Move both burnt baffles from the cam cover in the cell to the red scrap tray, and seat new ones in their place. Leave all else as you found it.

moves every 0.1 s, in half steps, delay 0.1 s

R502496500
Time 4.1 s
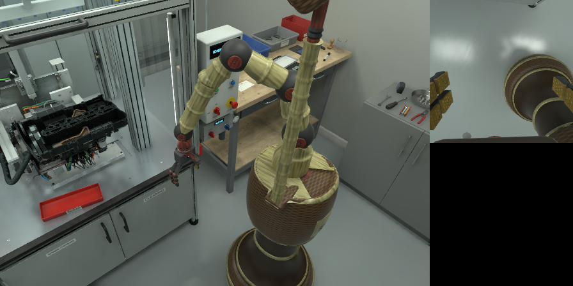C542 R470778504500600500569500573132e522617497

R504486500
R508470501
R512440503
R519412507500502500500
R523386508500504500500
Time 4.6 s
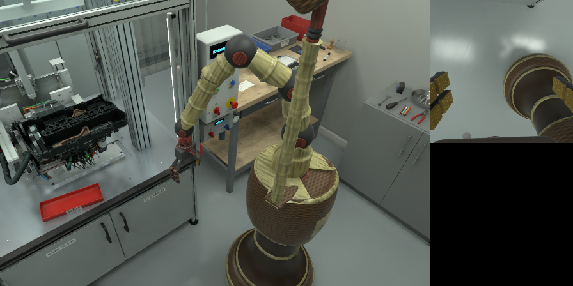C542 R472767504499600500569500572132e530610496

R529370508
R529362508500504498500
R529360508500504498500
R527360510500504498500
R527360510500504498500
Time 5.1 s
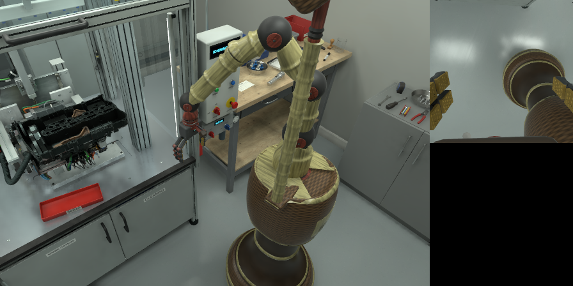C542 R479734506498600500571501570132e557595493

R529360510
R529360508500504496500
R527366508
R525378508500504498500
R521402507
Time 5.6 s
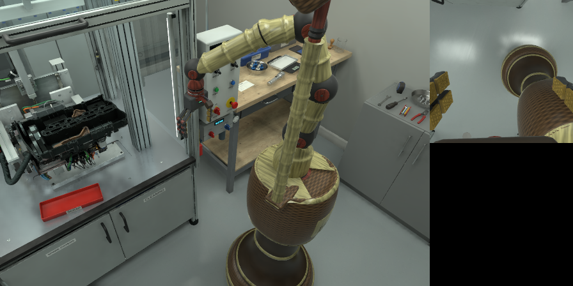C542 R485701509499600500573501568132e579588489

R514430505
R508460503
R504482502
hold
hold
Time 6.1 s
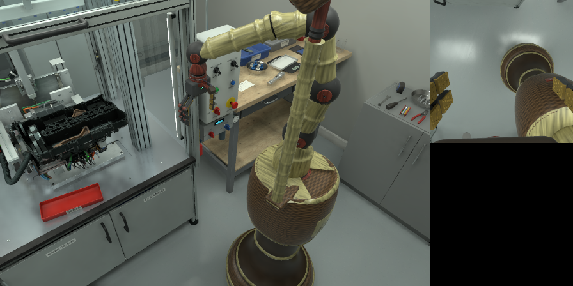C542 R487691509499600500573500568132e584587489

hold
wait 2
R506496500
R506494500
hold
hold
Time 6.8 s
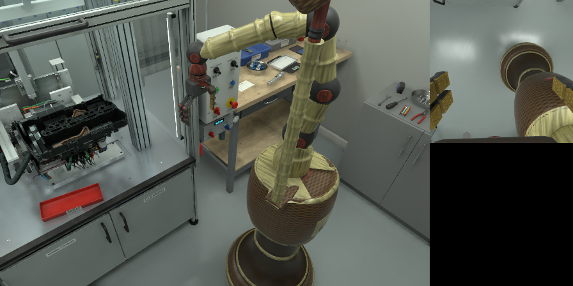C542 R487691509500600500573500568132e584587489

R504496502
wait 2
B502504500
B505511500
B509519500
B513528500
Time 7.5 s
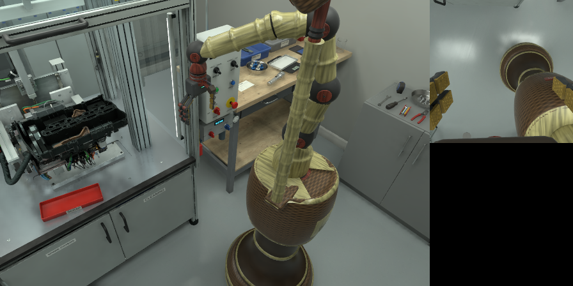C542 R485691508499600500573501568132e580587487

B517536500
B521544499
B524550499
B527556500
B529561500
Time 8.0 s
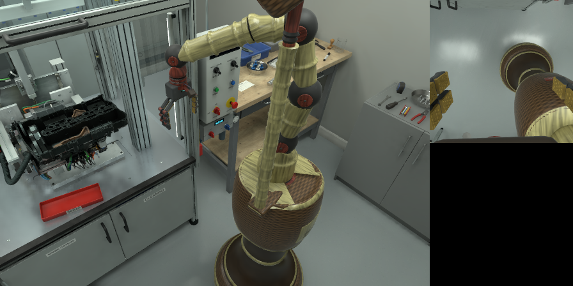C542 R463691500499600500574500568132e556587478

B530565500
B531567499
B532567499
B532567500
B531566500
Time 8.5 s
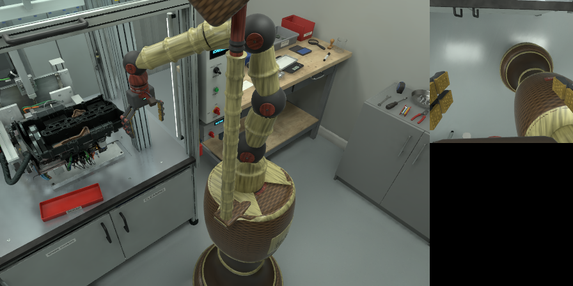C542 R429691487500600500574500568132e522587465

B530563500
B529559499
B526555499
B523549500
B520542500
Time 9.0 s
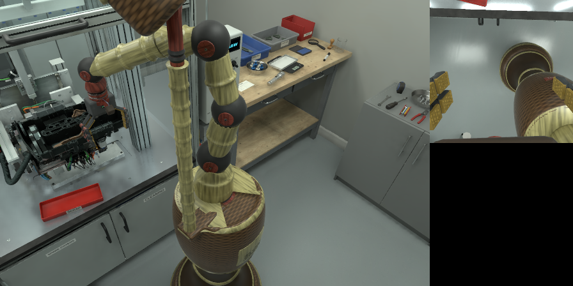C542 R398691475500600500574500567132e493587453

B516534500
B512526500
B508517500
B504508500
hold
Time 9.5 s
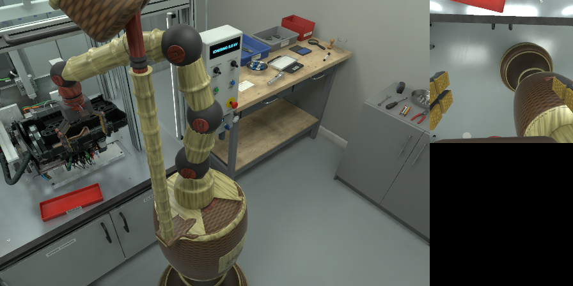C542 R383691469500600500574500567132e481587448

hold
hold
hold
hold
R502504500e496508500
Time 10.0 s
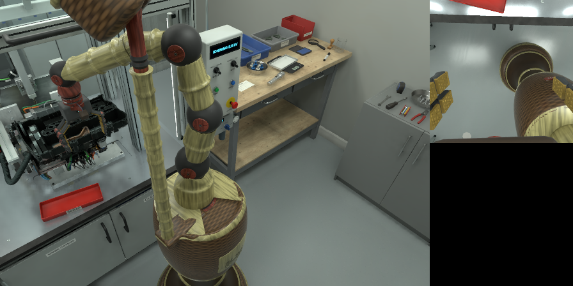C542 R383691469500600500574500568132e480587448

R506516502e498522500
R506534502e496538500
R504548500e492546503
R502554500e490548503
R502550500e494546500
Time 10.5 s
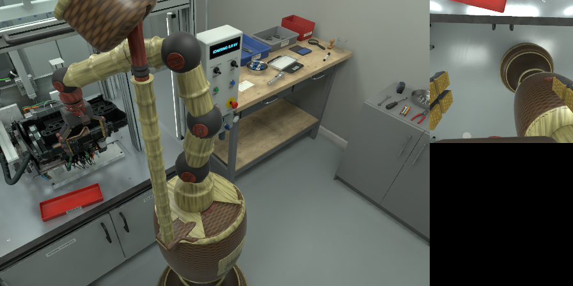C542 R383699469500600500574500568132e480596448

R504544500e496546500
R504540500e498546500
R504536500e498546500
R504522500e500538500
hold
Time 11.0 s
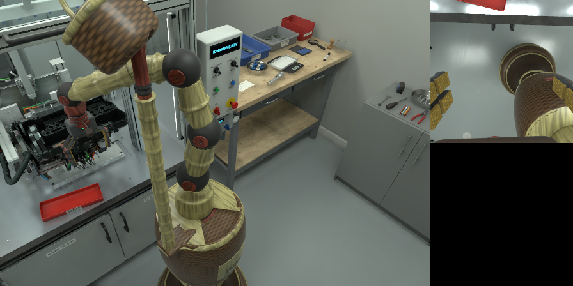C542 R383711469500600500574500568132e480607448

hold
hold
hold
hold
R495500514500500500460
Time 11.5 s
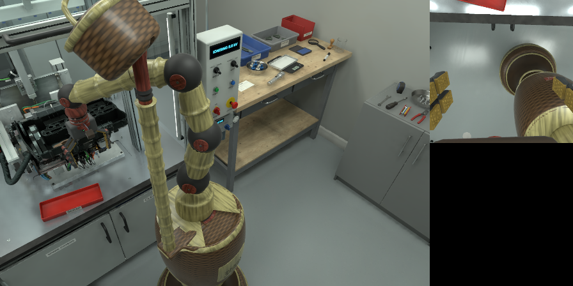C542 R383711469500600500574500568132e480607448

R486500533500500500460
R474500558500500500460
R464500581
R453502602502500502500
R446504614504502502460
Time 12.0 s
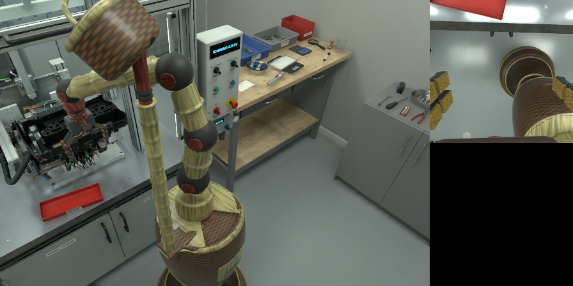C542 R377712483500600499574501568127e469609453

R444504618504502502460
R444504618504500502466
R444502618504500504500
R444502618
R444502618
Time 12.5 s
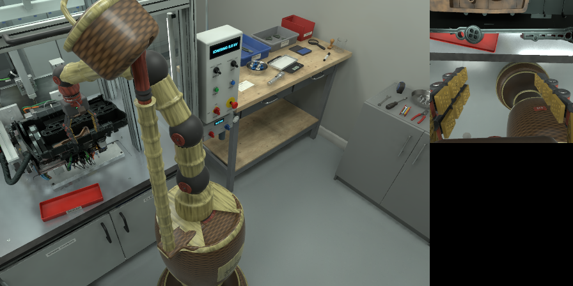C542 R362713513499600500574500567084e449614467

R444504618
R444504618
R444502618504502504500
R444502618
R444502616
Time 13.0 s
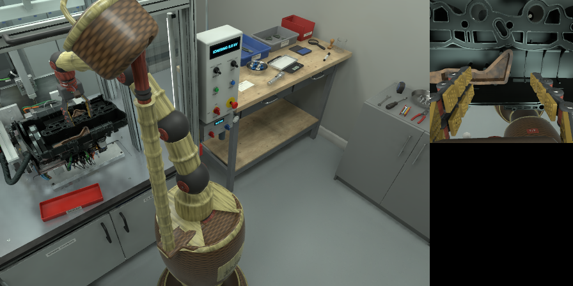C542 R347715543499600501575500566082e432627485

R448502608
R455502596
R467500569
R481498543
R491494519
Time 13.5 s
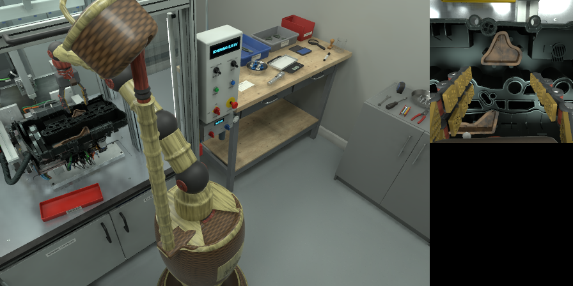C542 R335717566498600501575500566082e419643500

hold
R502496500502500502500
hold
hold
R502504500
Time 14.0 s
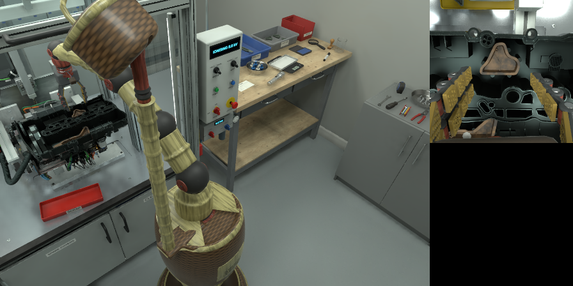C542 R335716568498600502575500566082e419643500

R502512498
R504526498502500502500
R504534498
R504540498
R502538498
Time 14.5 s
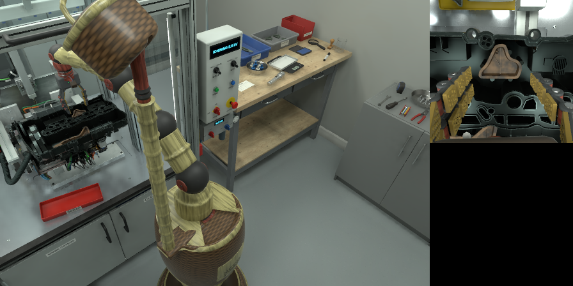C542 R334722568497600503575500566082e419643500

R502534500
R504526498
R504514500
R504506500
R504502500
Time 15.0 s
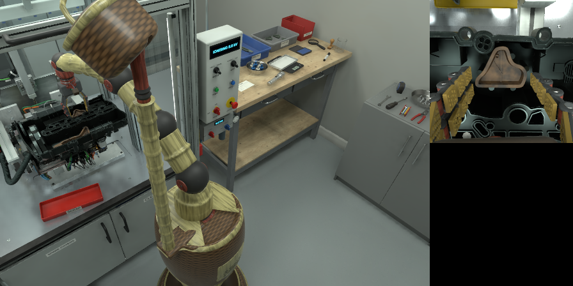C542 R334730568497600503575500566082e418644500

hold
hold
R504496500500500500481
hold
hold
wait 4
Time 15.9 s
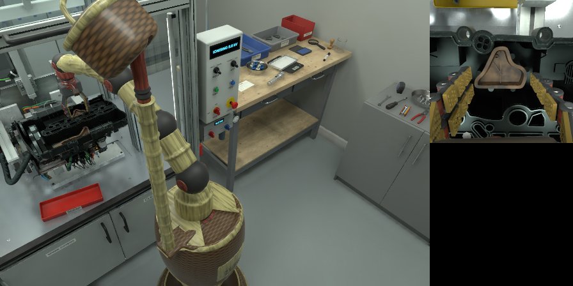C542 R334731568497600503575500566080e418644500

hold
hold
hold
hold
hold
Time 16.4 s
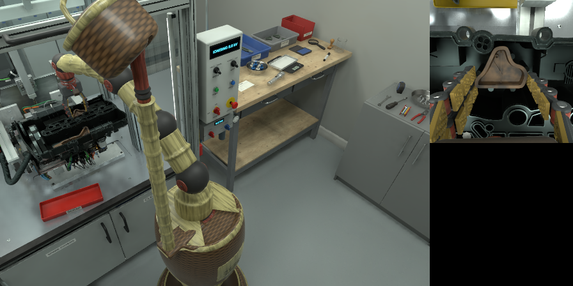C542 R334731568497600503575500566071e418644500

R502496500
R504492500
R504486500
R504476500
R506464498
R508454497
R506450500
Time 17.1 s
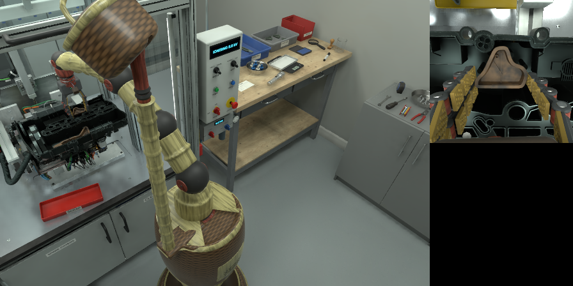C542 R334726567497600504575500566071e419643499

R506458500
R504468500
R504482500
hold
hold
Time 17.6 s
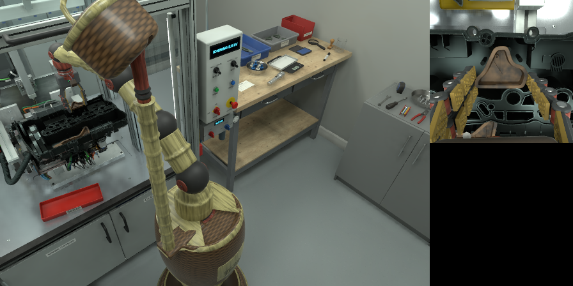C542 R335718567497600503575500566071e420642499

R507496483
R513494465
R521490432502502502500
R527488408
R534488385500504500500
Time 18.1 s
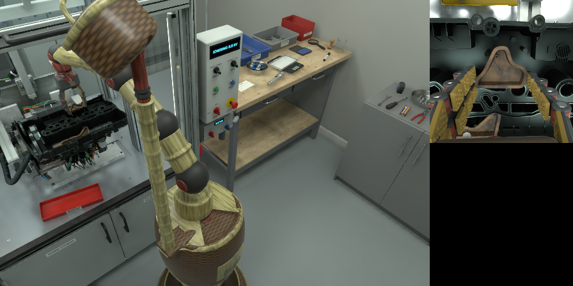C542 R337718558496600504575500566071e425633490

R537490375
R537490371498504500500
R537490369498504500500
R537488369498504500500
R537490369498504498500
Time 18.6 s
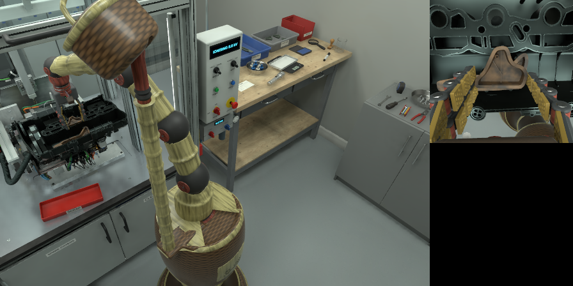C542 R346716526496600506578500563071e440619471

R537490369498504498500
R537490369498504500500
R535498377498504500500
R530510390498504500500
R522540418498506500500
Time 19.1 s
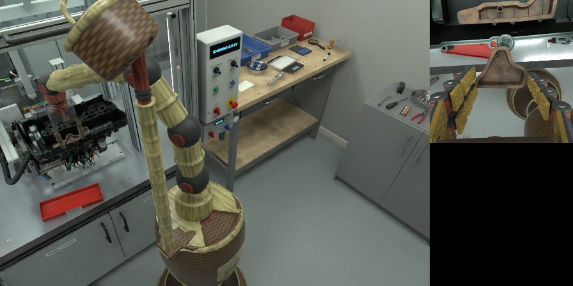C542 R354715494496600506580500560071e453613457

R512570447
R504602478498504500500
R500620496500504500500
R498630506500504500500
R498632506500504502500
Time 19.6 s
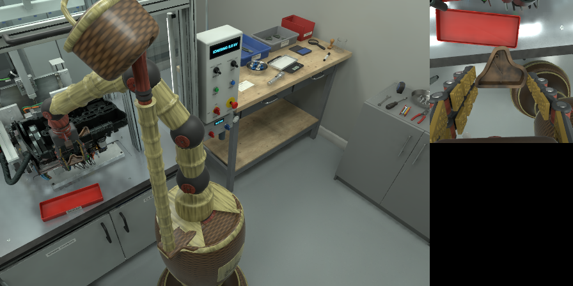C542 R356735484496600506582499557071e448616457

R495628508502504504500
R493626513502504504500
R489618517502504502500
R485612521500504502500
R482604525500504502500
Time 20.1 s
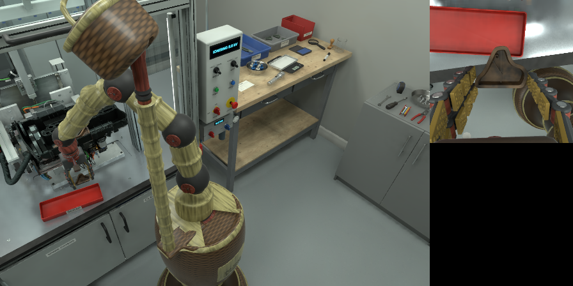C542 R353771487497600507584499554071e426630463

R480598530502504504500
R480588530502504504500
R482576525
R487556519500502502500
R493536513
